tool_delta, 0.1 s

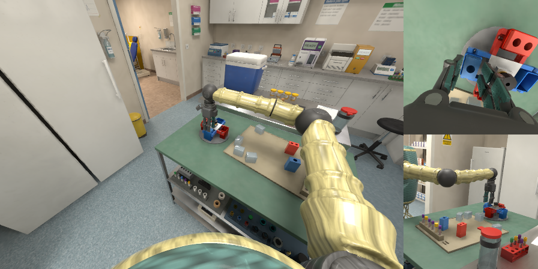R 47 524 709, 1 100 -1, 57 1 82, 43. Base. Head -12 40. Camera 639, 0 64 77, 100 0 0

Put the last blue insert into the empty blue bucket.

R493500475 B500500500 E500500
